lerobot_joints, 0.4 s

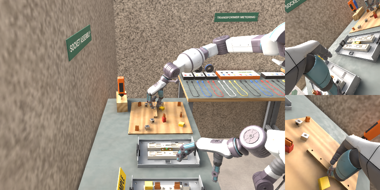R joints 86 61 -86 99 60 -43 28, 746 -310 895, 0 0 -100, 94 34 0, 4, tips 21 40 153, 24 76 155, 9 55 93. L joints 62 89 -70 131 25 -26 50, 557 345 971, 31 -4 -95, -84 45 -30, 119, tips 21 14 152, 30 -130 154, 6 -130 154. Torso joints 514. Base. Camera 698 1068 1592, 9 -91 -41, -100 -9 -1
{"right_j1.pos": 85.9, "right_j2.pos": 60.8, "right_j3.pos": -85.8, "right_j4.pos": 98.7, "right_j5.pos": 59.9, "right_j6.pos": -42.6, "right_j7.pos": 27.8, "right_grip.pos": 4, "right_thumb_x.pos": 21.3, "right_thumb_y.pos": 40.5, "right_thumb_z.pos": 153.4, "right_index_x.pos": 23.7, "right_index_y.pos": 75.5, "right_index_z.pos": 155.3, "right_middle_x.pos": 8.9, "right_middle_y.pos": 54.7, "right_middle_z.pos": 92.5, "left_j1.pos": 62.0, "left_j2.pos": 89.4, "left_j3.pos": -70.0, "left_j4.pos": 130.9, "left_j5.pos": 25.3, "left_j6.pos": -25.9, "left_j7.pos": 49.5, "left_grip.pos": 100, "left_thumb_x.pos": 21.5, "left_thumb_y.pos": 13.6, "left_thumb_z.pos": 151.9, "left_index_x.pos": 29.9, "left_index_y.pos": -129.6, "left_index_z.pos": 153.6, "left_middle_x.pos": 5.8, "left_middle_y.pos": -130.2, "left_middle_z.pos": 154.5, "t1.pos": 514.2, "forward.pos": 0.0, "left.pos": 0.0, "turn_left.pos": 0.0}

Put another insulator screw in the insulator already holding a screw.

{"right_j1.pos": 85.9, "right_j2.pos": 60.8, "right_j3.pos": -85.8, "right_j4.pos": 98.7, "right_j5.pos": 59.8, "right_j6.pos": -42.6, "right_j7.pos": 27.9, "right_grip.pos": 0, "right_thumb_x.pos": 21.4, "right_thumb_y.pos": 46.5, "right_thumb_z.pos": 153.4, "right_index_x.pos": 24.7, "right_index_y.pos": 69.5, "right_index_z.pos": 155.3, "right_middle_x.pos": 8.9, "right_middle_y.pos": 54.7, "right_middle_z.pos": 92.6, "left_j1.pos": 62.0, "left_j2.pos": 89.4, "left_j3.pos": -70.0, "left_j4.pos": 130.9, "left_j5.pos": 25.3, "left_j6.pos": -25.9, "left_j7.pos": 49.5, "left_grip.pos": 100, "left_thumb_x.pos": 21.5, "left_thumb_y.pos": 13.6, "left_thumb_z.pos": 151.9, "left_index_x.pos": 29.9, "left_index_y.pos": -129.6, "left_index_z.pos": 153.6, "left_middle_x.pos": 5.8, "left_middle_y.pos": -130.1, "left_middle_z.pos": 154.5, "t1.pos": 514.2, "forward.pos": 0.2, "left.pos": -0.1, "turn_left.pos": 0.0}
